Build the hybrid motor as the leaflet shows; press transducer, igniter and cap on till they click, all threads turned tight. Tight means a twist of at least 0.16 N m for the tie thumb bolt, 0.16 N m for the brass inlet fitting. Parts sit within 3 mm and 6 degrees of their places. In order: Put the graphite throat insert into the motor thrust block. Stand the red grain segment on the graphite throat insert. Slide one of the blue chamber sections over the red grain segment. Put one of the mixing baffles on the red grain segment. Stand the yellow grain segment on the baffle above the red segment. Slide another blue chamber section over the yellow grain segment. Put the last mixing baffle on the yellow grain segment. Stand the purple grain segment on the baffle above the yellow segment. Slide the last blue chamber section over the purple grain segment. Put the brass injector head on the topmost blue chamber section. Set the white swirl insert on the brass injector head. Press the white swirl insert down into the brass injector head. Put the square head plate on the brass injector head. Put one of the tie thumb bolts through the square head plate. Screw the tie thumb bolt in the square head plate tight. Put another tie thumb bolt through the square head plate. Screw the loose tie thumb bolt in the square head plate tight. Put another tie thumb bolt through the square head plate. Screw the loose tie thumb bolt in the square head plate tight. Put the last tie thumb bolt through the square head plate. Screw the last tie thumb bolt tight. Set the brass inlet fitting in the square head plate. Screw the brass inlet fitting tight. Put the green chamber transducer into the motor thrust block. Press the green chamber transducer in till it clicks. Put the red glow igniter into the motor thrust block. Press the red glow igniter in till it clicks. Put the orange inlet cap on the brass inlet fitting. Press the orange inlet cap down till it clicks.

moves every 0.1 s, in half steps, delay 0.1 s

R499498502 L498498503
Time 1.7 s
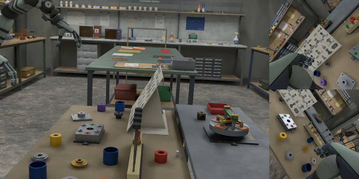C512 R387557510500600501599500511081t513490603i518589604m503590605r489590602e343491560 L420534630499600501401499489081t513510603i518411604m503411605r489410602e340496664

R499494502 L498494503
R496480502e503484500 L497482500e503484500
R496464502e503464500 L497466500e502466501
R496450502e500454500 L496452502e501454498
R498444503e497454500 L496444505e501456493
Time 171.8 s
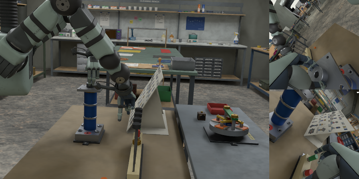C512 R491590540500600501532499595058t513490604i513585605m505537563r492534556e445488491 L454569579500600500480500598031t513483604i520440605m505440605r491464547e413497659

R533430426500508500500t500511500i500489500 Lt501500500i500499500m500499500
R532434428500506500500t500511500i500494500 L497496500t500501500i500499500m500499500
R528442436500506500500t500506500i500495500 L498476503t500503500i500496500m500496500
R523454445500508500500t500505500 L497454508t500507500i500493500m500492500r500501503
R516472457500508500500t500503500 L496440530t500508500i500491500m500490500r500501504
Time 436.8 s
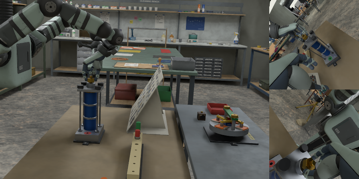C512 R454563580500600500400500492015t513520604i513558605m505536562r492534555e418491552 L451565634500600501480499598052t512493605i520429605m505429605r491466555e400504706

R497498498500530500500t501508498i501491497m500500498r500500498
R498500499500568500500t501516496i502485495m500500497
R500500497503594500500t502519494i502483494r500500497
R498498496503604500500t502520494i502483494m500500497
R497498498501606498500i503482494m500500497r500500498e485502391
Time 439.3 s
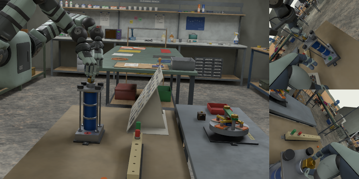C512 R454563579500600500549500413012t513522604i512556605m506537553r492536547e402479563 L451565635499600501480499598052t512493605i520429605m505429605r491466555e400504706

hold
hold
R497500500500498500500t501509498i502490498
R497500500500494500500t499500500i500499500
R497500500500492500500t500499500i500501500
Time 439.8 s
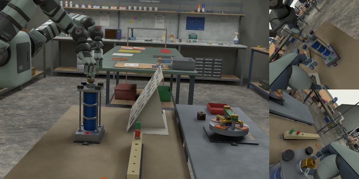C512 R454563579501600500548500412013t514522604i512557605m506537553r492536547e403480565 L451565634500600501480499598052t512493605i520429605m505429605r491466555e400504706

R498500499502486501500
R498500499499452502500t500499500i500500499
R498500496499416502500t500498500
R497498495500396500500t500495500i501504500
R497498498502394501500t499492500i501507500m500499504r500499504e494482388
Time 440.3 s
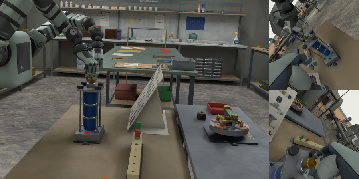C512 R454564579500600500581500442017t514520604i512560605m506537553r492536547e400476557 L451565635499600501480499598052t512493605i520429605m505429605r491466555e400504706

R498498499500394500500i501507500m500499506r500499505
R498500499500394500500t499496500i500504500m500499506r500500506
R498500499500394500500t499499500i499500500m500500505r500499505
R500500497500392500500i500498500m500500504r500499504
R498500496500392500500e517562386
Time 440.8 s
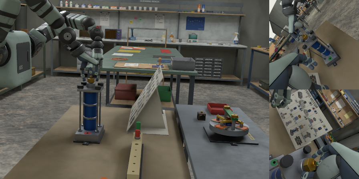C512 R454564580500600500594500535026t513513604i512566605m506536560r492535553e399476525 L451565634500600501480499598052t512493605i520429605m505429605r491466555e400504706

R500498497500392500500
R498498499500392500500
R498498499500392497500
R497498500500392497500
R497500500500392500500
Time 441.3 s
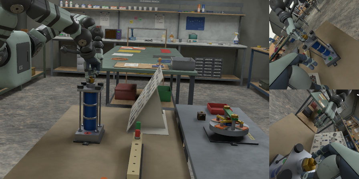C512 R454563579501600500524499597025t512513604i513565605m506536562r492534555e404489506 L451565634500600501480499598052t512493605i520429605m505429605r491466555e400504706

R497500500499392502500
R497500500499392502500
R496498502500392500500
R496498499500392500500
R496500499500394500500
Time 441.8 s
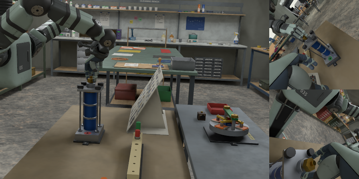C512 R454564579501600501432500573025t512513604i513565605m506536562r492534555e415490523 L451565634500600501480499598052t512493605i520429605m505429605r491466555e400504706

R496500499500394500500
R496498499498394499500
R496498499497402500500
R496498499499438502500
R495500496500476500500
